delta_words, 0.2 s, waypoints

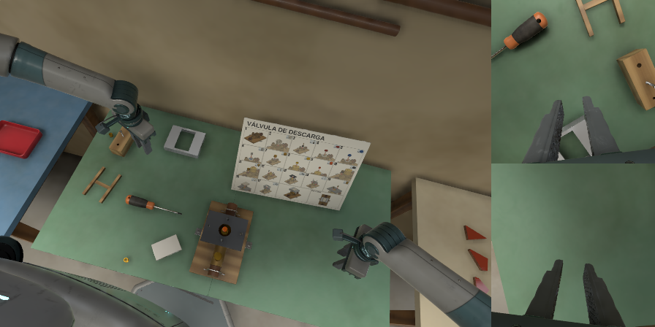R 377 889 133, 0 100 0, 48 0 88, 31. L -258 890 491, 0 100 0, -78 1 62, 29. Base. Camera 1037, 9 89 45, 100 -10 0

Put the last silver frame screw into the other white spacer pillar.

R right 0 tipaway 0 L left 58 down 6 away 50 ccw 11 tipleft 1 B500500500
